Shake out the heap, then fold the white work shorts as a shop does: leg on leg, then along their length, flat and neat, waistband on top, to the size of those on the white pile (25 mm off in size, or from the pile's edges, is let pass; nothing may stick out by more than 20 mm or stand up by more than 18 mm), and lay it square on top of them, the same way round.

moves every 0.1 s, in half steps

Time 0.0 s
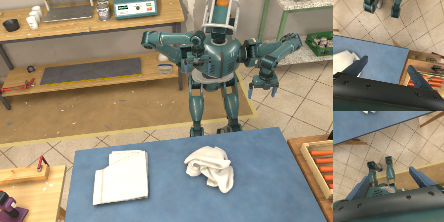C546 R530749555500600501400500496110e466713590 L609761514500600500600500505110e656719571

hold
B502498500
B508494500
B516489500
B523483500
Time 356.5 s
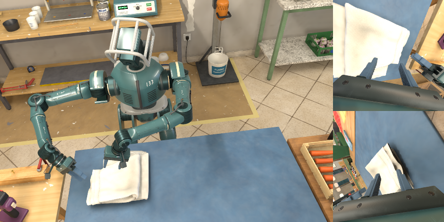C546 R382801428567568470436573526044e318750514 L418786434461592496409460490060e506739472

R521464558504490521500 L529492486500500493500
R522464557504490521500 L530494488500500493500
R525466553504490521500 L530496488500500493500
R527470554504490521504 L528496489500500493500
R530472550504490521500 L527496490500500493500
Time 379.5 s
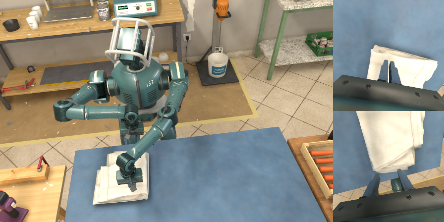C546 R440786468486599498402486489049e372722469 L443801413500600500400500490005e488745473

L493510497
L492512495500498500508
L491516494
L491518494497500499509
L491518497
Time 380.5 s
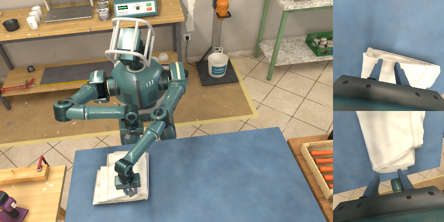C546 R440786468486599498402486489049e372722469 L440809412500600500401500490033e479751476

L500500500
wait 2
L500502500
L500504500
L500508500
L500510500
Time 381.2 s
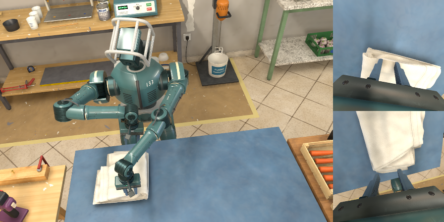C546 R440786468486599498402486489049e372722469 L440810412500600500401500490033e479751476

L499512498
L499512498
L498512501
L500512500
L500512500
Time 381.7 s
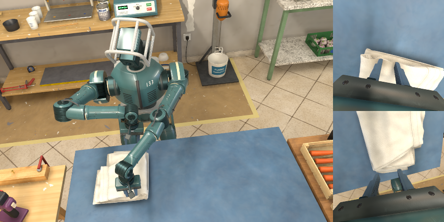C546 R440786468486599498402486489049e372722469 L440813412500600500401500490033e477753477

L498512501
L500512500
L500512500
L500514500
L500514500
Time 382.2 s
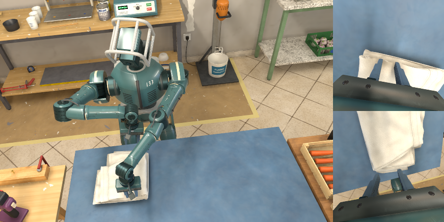C546 R440786468486599498402486489049e372722469 L440816412500600500401500490033e476755477

L500514500
L500514500
L500512500501500502500
hold
hold
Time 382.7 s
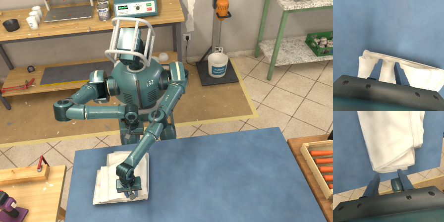C546 R440786469486599498402486489049e372722469 L440816412500600500401500490033e475755478

L500510500
L500508500
L500500500
L500494500
L500484500
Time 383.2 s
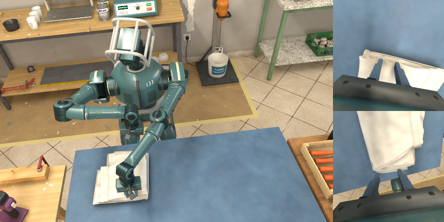C546 R440786468486599498402486489049e372722469 L440815412500600500401500490033e477755477

L501476502
L504468502
L504466502
L504468502
L504472502500498500503
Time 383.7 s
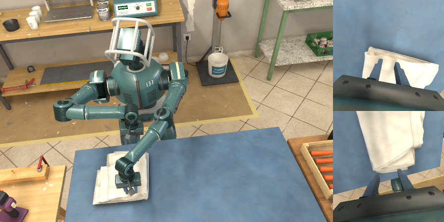C546 R440785468486599498402486489049e372722469 L441807412500600500401500489033e482749475

L505480504505490504500
L507484507509484511505
L512486511511480514500
L518488513512478516503
L523488514514476517500
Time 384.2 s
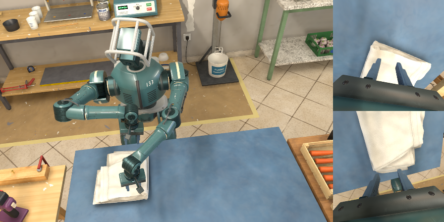C546 R440786468486599498402486489049e372722469 L444803415488599508404490472042e492747472

L527490516515476516504
L530490517515476516500
L532488517514476517503
Re500500500 L536488520514476517500e578498502
L537490521515476516503
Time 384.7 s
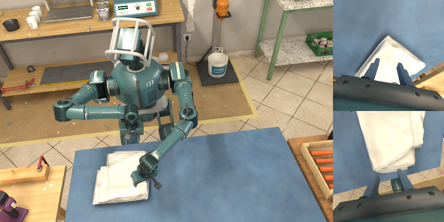C546 R440786468486599498402486489049e372722469 L453800420470594515416481449051e512748471

L536490520514478515500
L535492521512478516503
L534492519514476517500
L532492520515476516504
L527496520515476516500
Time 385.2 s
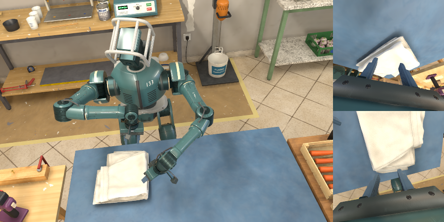C546 R440786468486599498402486489049e372722469 L461797425454587518431477431059e531750475

L524496518514478517503
L519496519514478517500
L516496518512478516504
L514498517512478516500
L511502517514478515504
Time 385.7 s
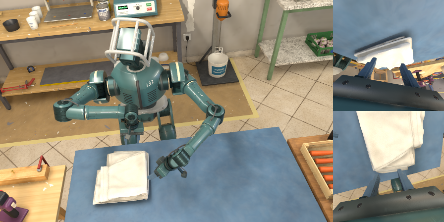C546 R440786468486599498402486489049e372722469 L467797430435575515454478414069e545755482

L511504517513478513500
L511506517511478514504
L509508518512480516500
L510512520512480516504
L509514518512478516500
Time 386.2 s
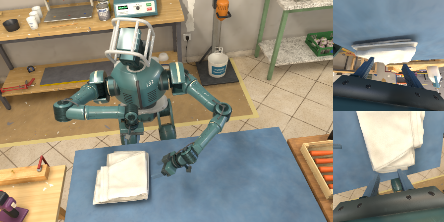C546 R440786468486599498402486489049e372722469 L469799435424565510473483405077e555761490

L509514518512478516504
L507516519511480514500
L506518520511480514504
L506518520512478516500
L505520518511480514500
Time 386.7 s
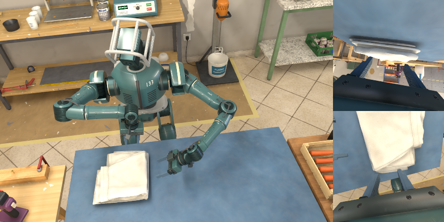C546 R440786468486599498402486489049e372722469 L471803440415553500495491400085e563766499

L503518515510482512500
L500516514509486511504
L500514512507488507500
L501512509506490506500
L500508507503494505500
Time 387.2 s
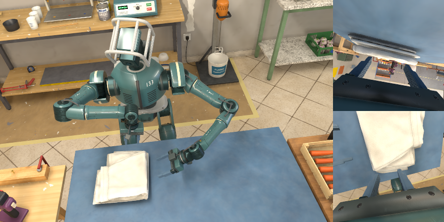C546 R440786468486599498402486489049e372722469 L471807443411545492509499400089e567770505

hold
hold
L500500500500500500500
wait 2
R502500499500504500500
R503502501500508500500
R506502501500512500500e506492501
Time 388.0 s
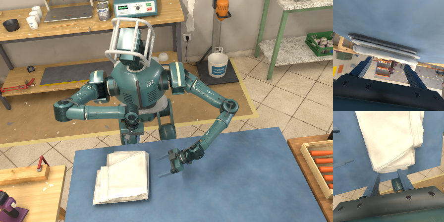C546 R440786468486599499401486492049e373722469 L471808444411544491510500401089e567771506

R506504501499518498496
R508504502499526498500
R511508502498532497493
R513508501498536497500
R511508502498536497497
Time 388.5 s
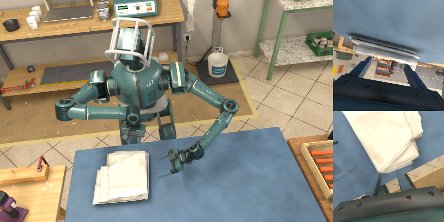C546 R443787469488599501402488518042e375721469 L471808444411544491510500401089e567771506

R511510502498536497500
R511512502498538497497
R510512501498538497500
R510512501498538497497e506494501
R510512501498538497500e506492501
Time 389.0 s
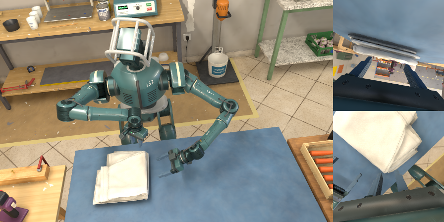C546 R446790469491600502415491552033e376721468 L471808444411544491510500401089e567771506

R510512501498536497497
R510514501498536497500
R510516501498538497496
R507516500498538497500
R506516501498536497500
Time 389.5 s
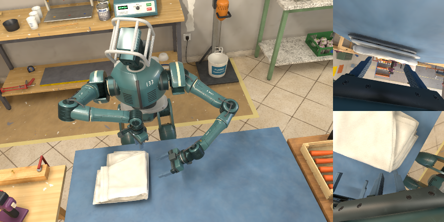C546 R448794469494600503436494576026e378721468 L471808444411544491510500401089e567770506

R507516500497536495500
R507516500497538495494
R506516501498538497500e504494502
R504516500498536497500
R504516500498536497500
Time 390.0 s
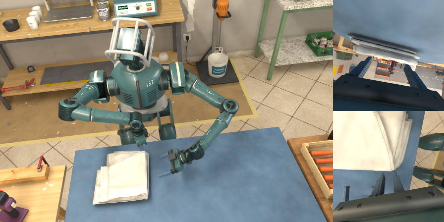C546 R450799469499600501470498595020e378721468 L471808444411544491510500401089e567771506

R504518500498536497497
R504518500499526498500
R503518501499514498500
R503520501500506500500
R503522501500502500500
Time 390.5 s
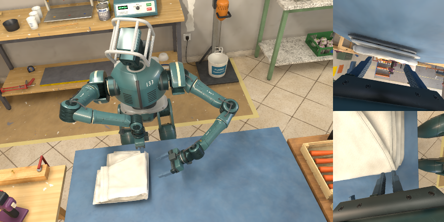C546 R451804470500600501490499599017e380722467 L471808444411544491510500401089e567771506

R502524499
R500522500
R500518500
R500516500
R500510500
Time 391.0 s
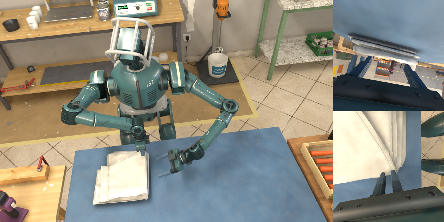C546 R451809469500600501490499599017e381725466 L471808444411544491510500401089e567771506

R500506500
hold
hold
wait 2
R500504500
R500506500
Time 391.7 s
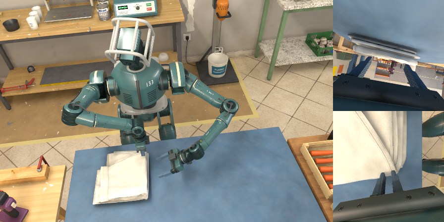C546 R451810469500600500490500599017e381725466 L471808444411544491510500401089e567771506

R500510500
R500510500
R500512500
R500512500
R500510500
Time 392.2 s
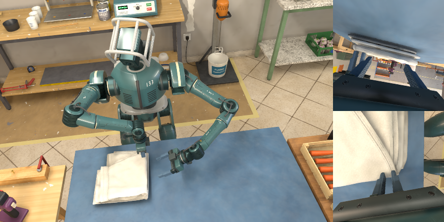C546 R451814469500600501490499599017e382727465 L471808444411544491510500401089e567771506

R500510500
R500512500
R499512498
R499512498e507498500
R498514501e507498500
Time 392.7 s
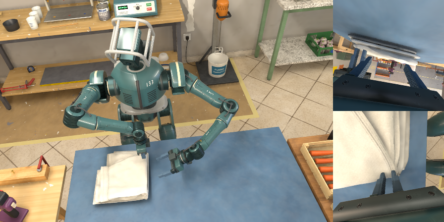C546 R451816469500600500490500599017e383728465 L471808444411544491510500401089e567771506

R498514501e503506498
R498516501
R497516502500500500497
R497518502499500503509
R500500500501500502500
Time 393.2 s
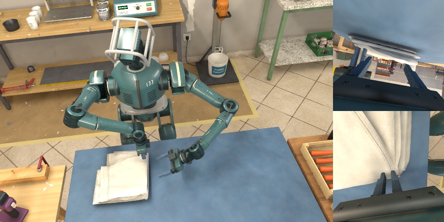C546 R451818469501600499490501599016e383728465 L471808444411544491510500401089e567771506

R498498501
R498504501
hold
hold
hold
R497492502501498502500
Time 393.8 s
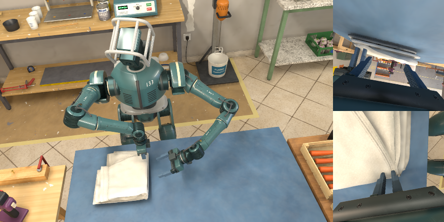C546 R451817469501600500490500600016e383728465 L471808444411544491510500401089e567771506

R497478502
R499470498
R501468490
R502474473
R505482459501500502500
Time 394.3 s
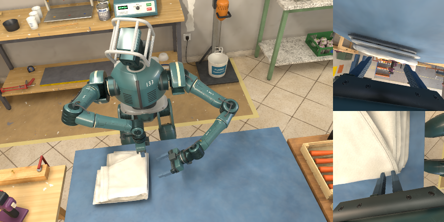C546 R451810468500600500489500599016e381725466 L471808444411544491510500401089e567771506

R504496450
R505512452
R503528467
R502534485
R501532494
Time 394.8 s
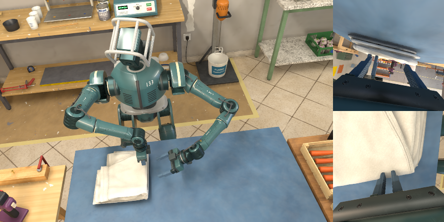C546 R452814457499600501489499599016e383730464 L471808444411544491510500401089e567771506

R502528499
R500522500
R498518501
R498514501
R498510501
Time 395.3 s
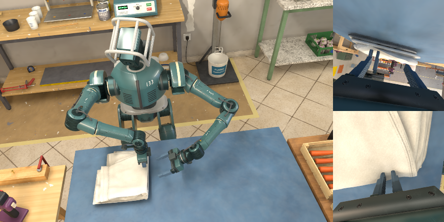C546 R452818456499600500489500599016e384732464 L471808444411544491510500401089e567771506

R498498501
R498482501e496482505
R501468497
R501460490
R502466473
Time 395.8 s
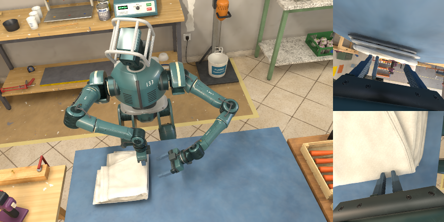C546 R452812456499600500489499599016e383728465 L471808444411544491510500401089e567771506

R502478456
R504498447
R503512448
R502526466
R500534486
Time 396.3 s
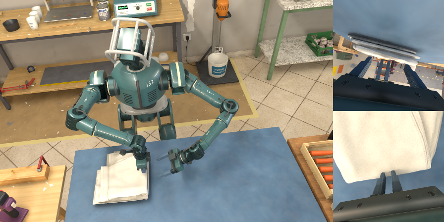C546 R453812444499600501489499599016e385732464 L471808444411544491510500401089e567771506

R500534496
R499528498
R502520499
R500516500
R498514501
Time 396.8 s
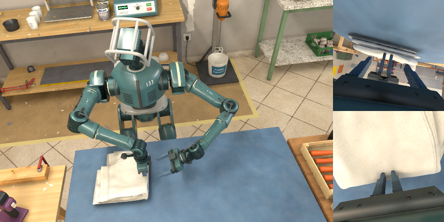C546 R453817443500600500489500599016e386735463 L471808444411544491510500401089e567770506

R498512501
R498498501
R498482501
R498468497
R501460490
